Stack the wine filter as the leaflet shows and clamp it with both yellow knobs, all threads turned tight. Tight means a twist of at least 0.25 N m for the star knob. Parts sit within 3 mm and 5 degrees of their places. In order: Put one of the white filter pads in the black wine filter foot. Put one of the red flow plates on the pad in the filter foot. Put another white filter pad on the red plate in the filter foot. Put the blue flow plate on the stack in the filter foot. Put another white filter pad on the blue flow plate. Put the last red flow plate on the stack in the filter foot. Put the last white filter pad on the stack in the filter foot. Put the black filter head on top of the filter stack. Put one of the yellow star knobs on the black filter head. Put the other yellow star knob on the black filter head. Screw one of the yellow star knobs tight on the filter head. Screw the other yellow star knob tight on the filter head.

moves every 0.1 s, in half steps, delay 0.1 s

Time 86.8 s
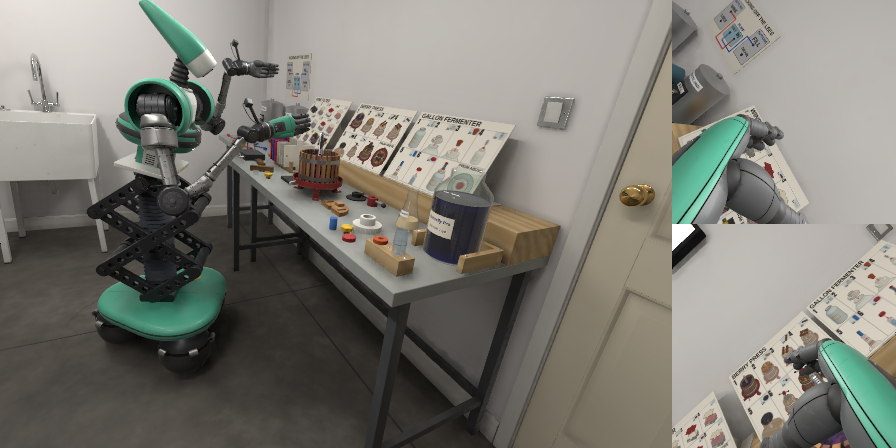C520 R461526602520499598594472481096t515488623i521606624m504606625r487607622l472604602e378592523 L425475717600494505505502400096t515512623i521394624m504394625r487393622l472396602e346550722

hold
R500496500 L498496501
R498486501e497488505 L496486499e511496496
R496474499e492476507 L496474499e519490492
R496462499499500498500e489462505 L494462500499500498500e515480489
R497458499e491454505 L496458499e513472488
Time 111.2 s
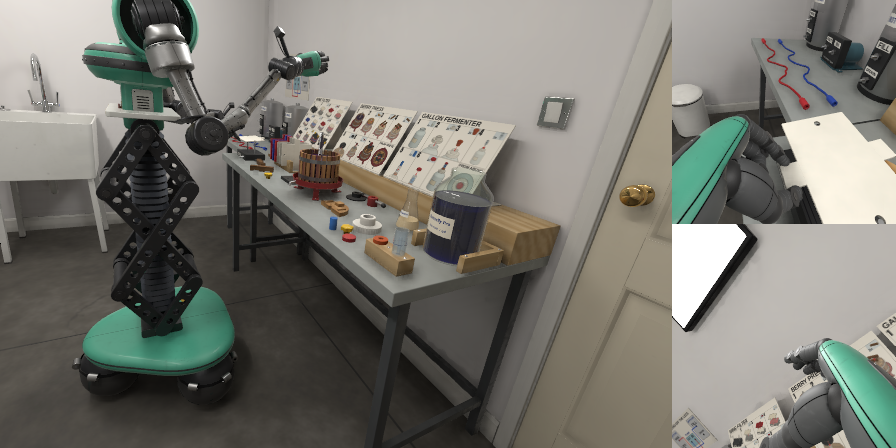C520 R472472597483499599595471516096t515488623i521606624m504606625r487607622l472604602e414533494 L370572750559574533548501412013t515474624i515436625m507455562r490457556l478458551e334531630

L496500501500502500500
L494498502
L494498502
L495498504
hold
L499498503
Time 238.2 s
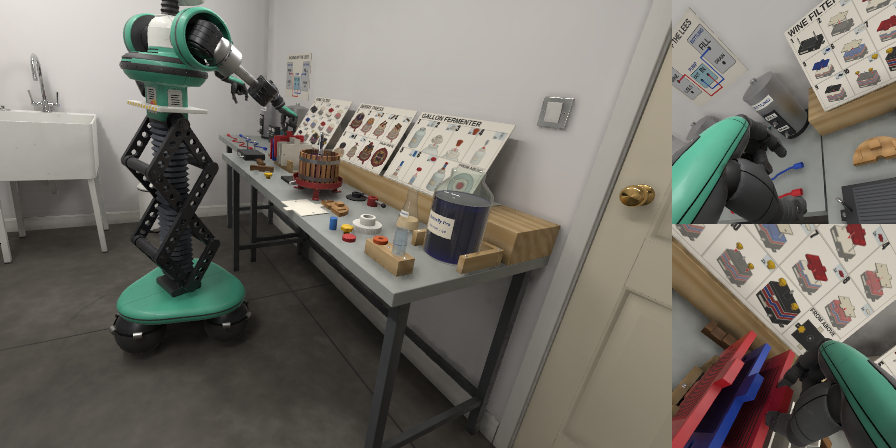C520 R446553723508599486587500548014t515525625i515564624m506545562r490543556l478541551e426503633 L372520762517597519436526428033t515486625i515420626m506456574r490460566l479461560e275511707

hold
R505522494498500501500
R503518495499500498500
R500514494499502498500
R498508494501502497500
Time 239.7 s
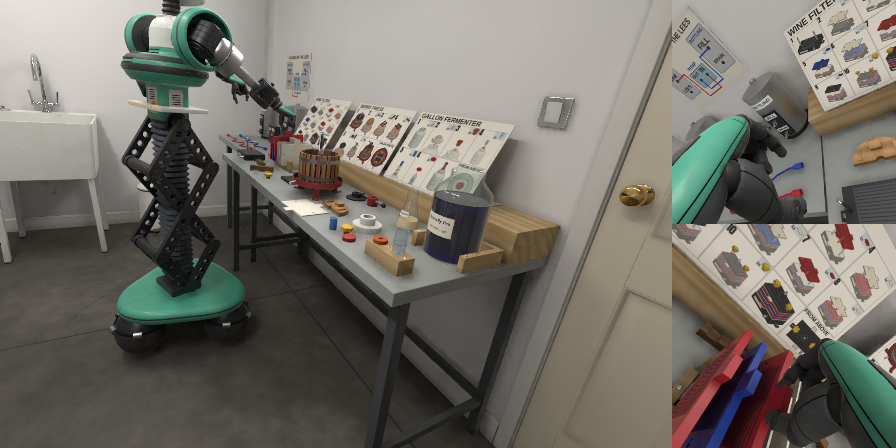C520 R445553722513598488587494548013t515526624i516565625m506545562r490543556l478541551e427505630 L372521763517597519436526428033t515486625i515420626m506456574r490460566l479461560e275511707

R501500502
R503502501499500503500
hold
R502500499
R502502499500502500500
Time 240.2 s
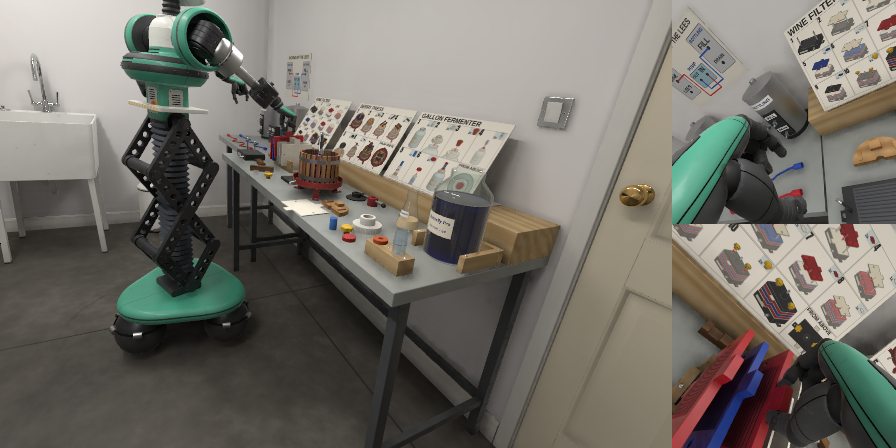C520 R446553722512599487588496548013t515526624i516564625m506545562r490543556l478541551e427505631 L372521763517597519436526428033t515486625i515420626m506456574r490460566l479461560e275511707

hold
hold
R501504502499500503500
hold
R502504499
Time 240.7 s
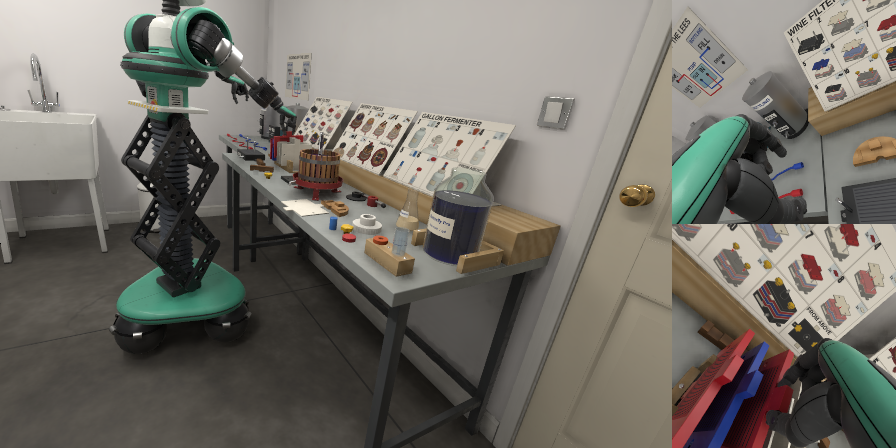C520 R446553722511599487588496548013t515526624i516564625m506545562r490543556l478541551e426504632 L372521763517597519436526428033t515486625i515420626m506456574r490460566l479461560e275511707

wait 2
R502500499
R502498499
R500496500
R500494500
hold
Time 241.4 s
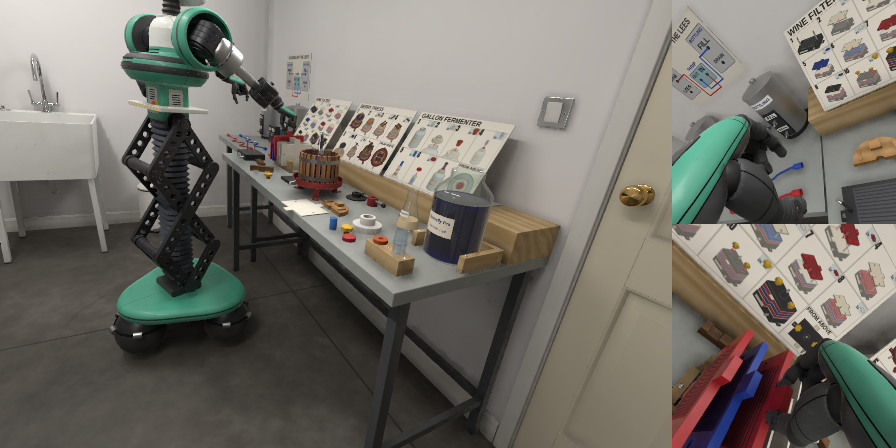C520 R446553722511599487588497547013t515526624i516565625m506545562r490543556l478541551e427504631 L372521763517597519436525428033t515486625i515420626m506456574r490460566l479461560e275511707

hold
hold
R497500499
R497502499
R500504500
R500504500
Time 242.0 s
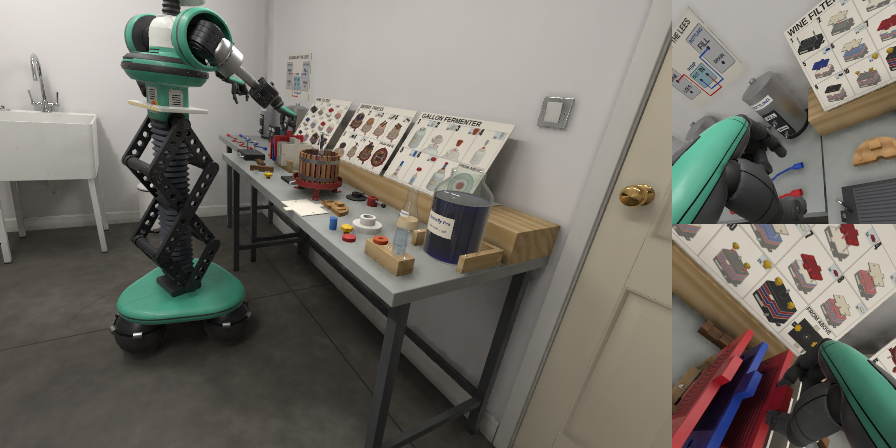C520 R446553722511599487588497547013t515526624i516565625m506545562r490543556l478541551e426504631 L372521763517597519436526428033t515486625i515420626m506456574r490460566l479461560e275511707

hold
hold
hold
R503502501
R504504501499500503500
R505506503497500505500
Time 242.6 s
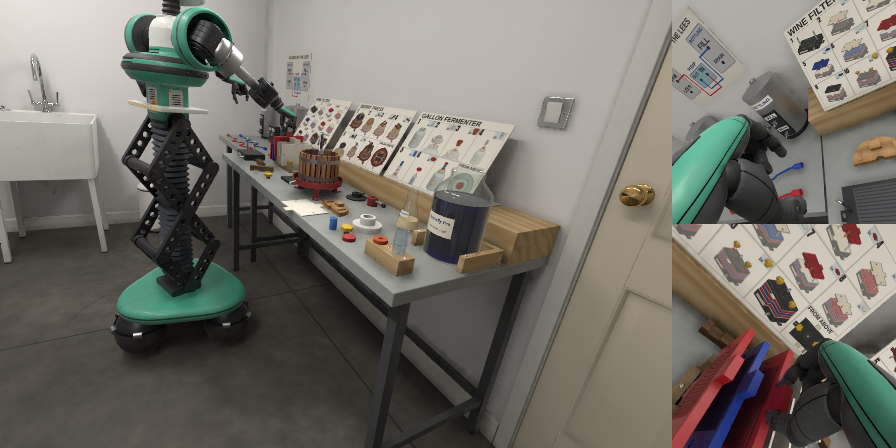C520 R446554722510599487588497547013t515526624i516565625m506545562r490543556l478541551e426504632 L372521763517597519436526428033t515486625i515420626m506456574r490460566l479461560e275511707

R505508503
R505510503499500504500
R504510501499502504500
R504510501499502503500
R501512502
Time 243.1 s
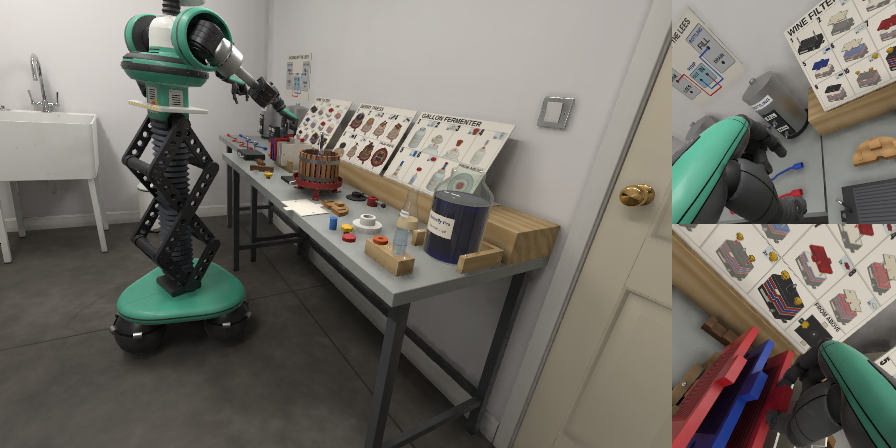C520 R447557723506599485588502547013t515526624i516565625m506545562r490543556l478541551e425504633 L372521763517597519436526428033t515486625i515420626m506456574r490460566l479461560e275511707

R500512500
R500510500
R502506499498500501500t505538484i506466483
hold
hold
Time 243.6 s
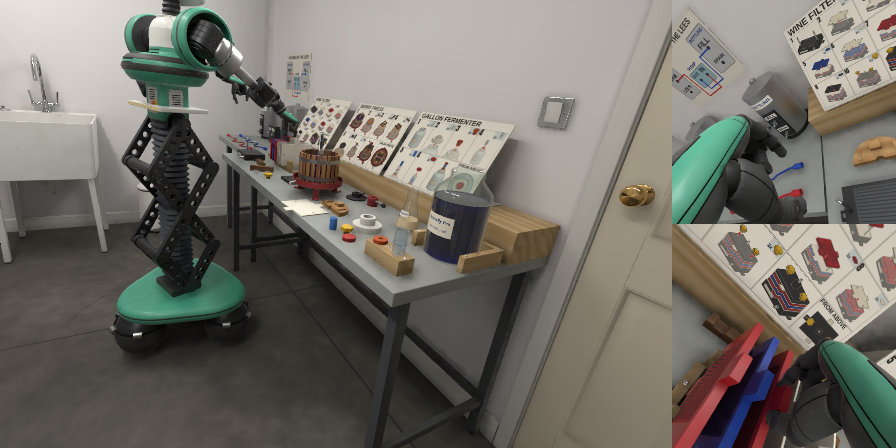C520 R448560723506599484588503547013t515526624i516565625m506545562r490543556l478541551e424504634 L372521763517597519436526428033t515486625i515420626m506456574r490460566l479461560e275511707

hold
Rt503520494i503481493
Rt501500500i500499500
Rt500499500i500501500
Rt499499500i499501500
Rt500499500i500502500
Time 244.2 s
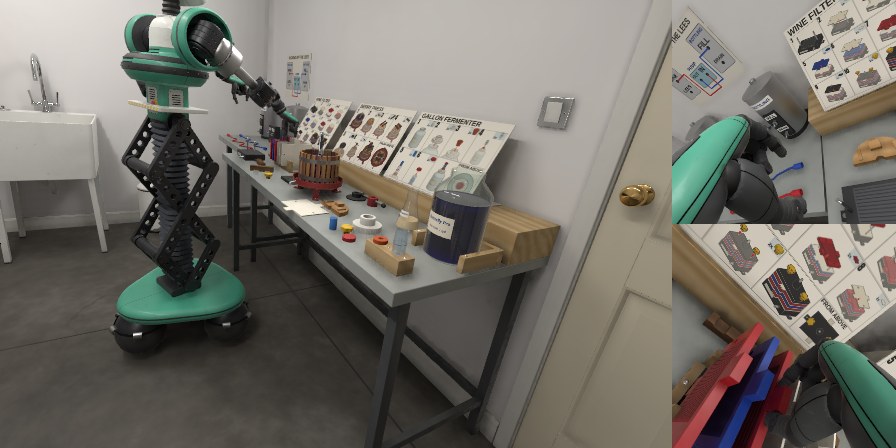C520 R448560723506599484588502547017t515524625i516567625m506545562r490543556l478541551e424504634 L372521763517597519436526428033t515486625i515420626m506456574r490460566l479461560e275511707

Rt500498500i500502500
R500492500t500491499i500509500m500499504r500499504l500500502
R500486500t500490499i500512500m500499506l500499503
R499476498i499509500m500500506r500498507l501498506e514490498
R499466498t500497500m500500506r500500504
R501450496m500500506r500501503l500500503
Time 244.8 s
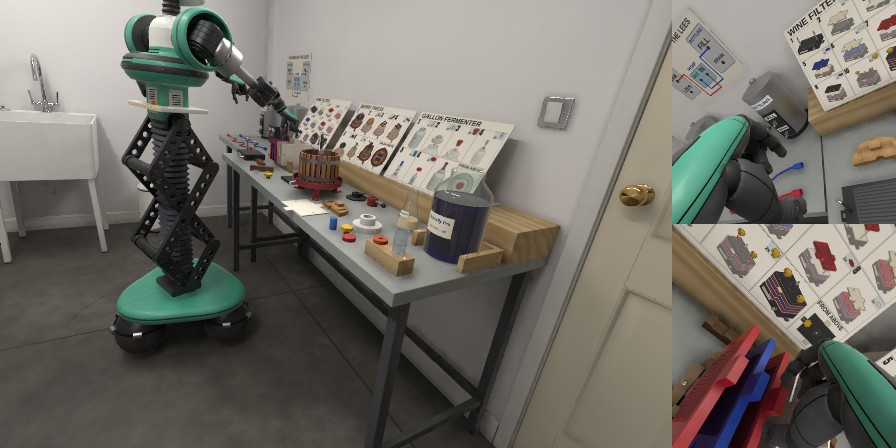C520 R448555723506599484588502547033t515513624i515579625m506544570r490541563l479539557e426502633 L372521763517597519436525428033t515486625i515420626m506456574r490460566l479461560e275511707

R504434492t500501500r500500502l500500502
R507424483504498499500
R511416474505496496500
R516412457509492495500r500499501l500500501
R518410444512490492500
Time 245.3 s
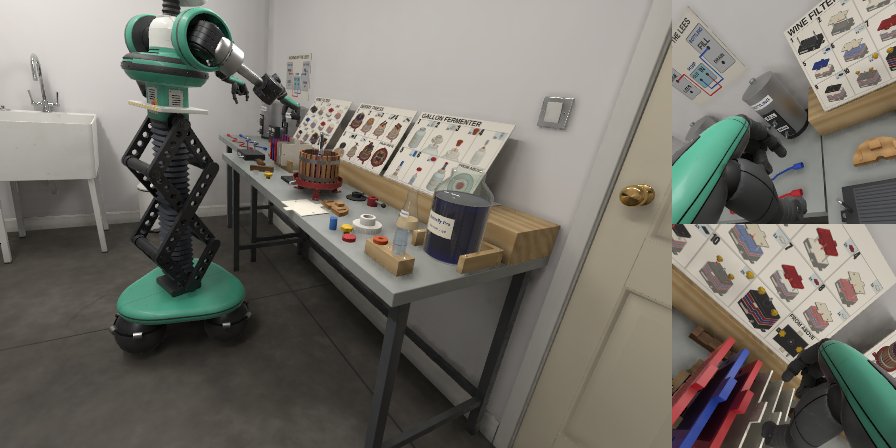C520 R449537719508599488587499549032t515514624i515579625m506544574r490541565l478539558e435500627 L372521763517597519436526428033t515486625i515420626m506456574r490460566l479461560e275511707

R524416428515488489500r500499501e561496420
R528422416517486486500e562494403
R531434405519482486500
R533446398521482485500
R536458393522482485500
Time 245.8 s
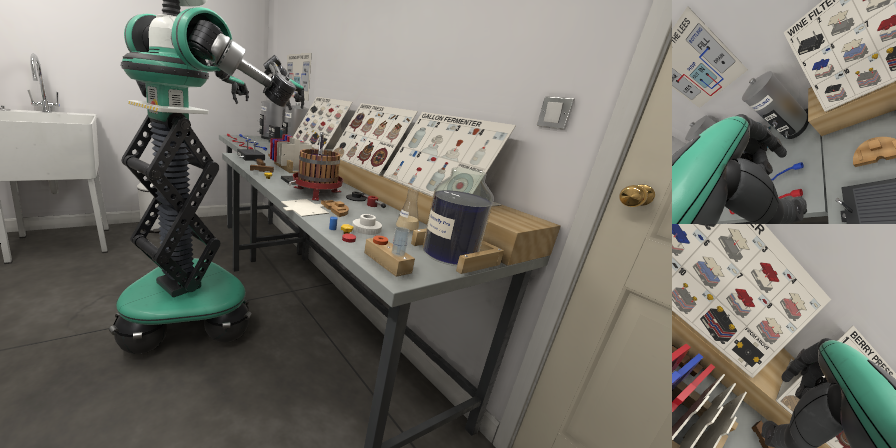C520 R457514695522597509577477559032t515514624i515579625m506544574r490540566l478539559e450500599 L372521763517597519436526428033t515486625i515420626m506456574r490460566l479461560e275511707

R537466388522482485500
R537474388521482485500e513452320
R534478393521482485500e497422321
R529486410517484488500e481408345
R521490426514488491500e472398377
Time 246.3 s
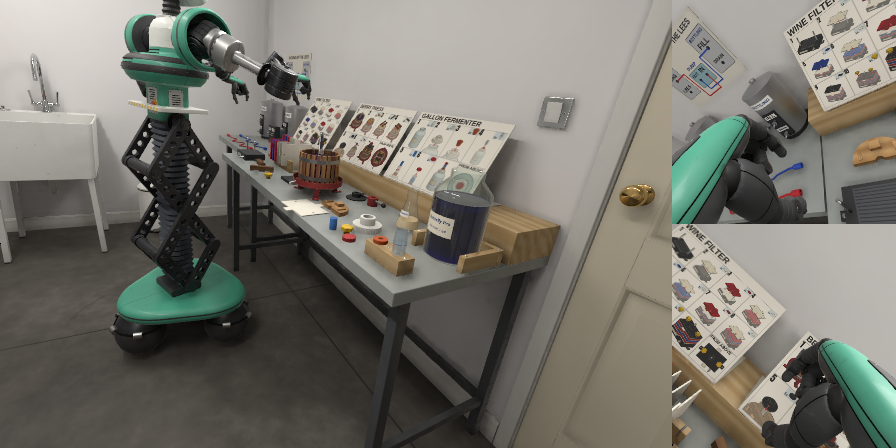C520 R466507670531590530564457564032t515514624i515579625m506544574r490540566l478539559e451485554 L372521763517597519436526428033t515486625i515420626m506456574r490460566l479461560e275511707

R514494450508490493500e475408418
R509498468505494496500
R505500484
hold
R502500499500500500500
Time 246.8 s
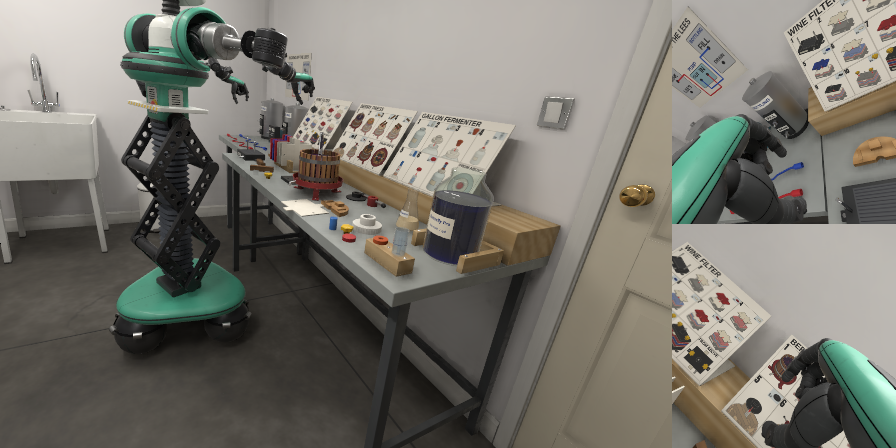C520 R468506660533587537558450564032t515514624i515579625m506544574r490540566l478539559e447470542 L372521763517597519436525428033t515486625i515420626m506456574r490460566l479461560e275511707

hold
hold
B498497497
B495491493
B492485488
B489479483
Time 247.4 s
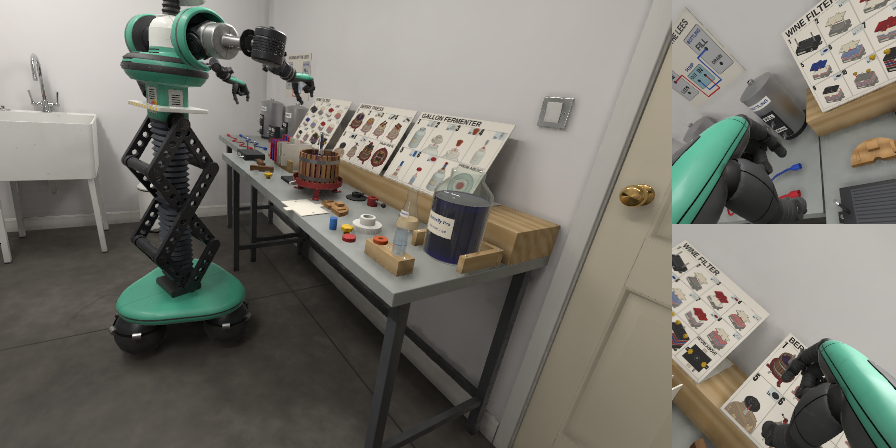C520 R470506657534587536559450564032t515514624i515579625m506544574r490540566l478539559e447471536 L375521761518597518435525429033t515486625i515420626m506456574r490460566l479461560e278511704

B485474479
B482469475
B480465472
B478462469
B476460467
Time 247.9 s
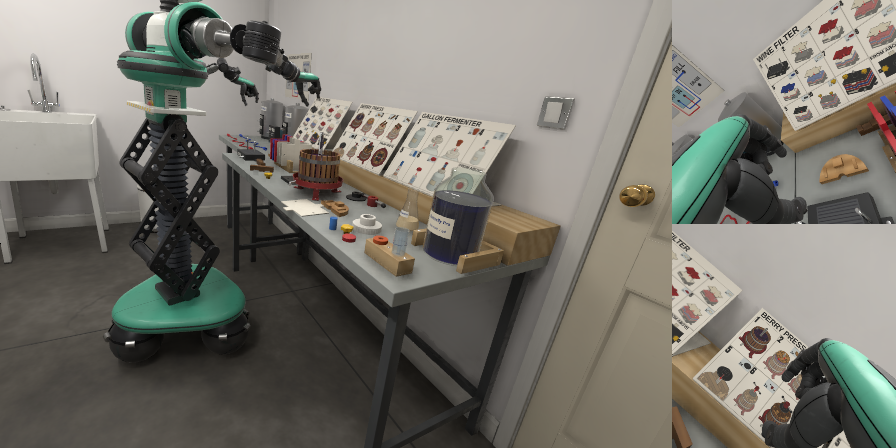C520 R479506627537587533564450558032t515514624i515579625m506544574r490540566l478539559e444470507 L393521739519597517429525435033t515486625i515420626m506456574r490460566l479461560e292511691

B476459466
B476458465
B476458466
B477460468
B478463470
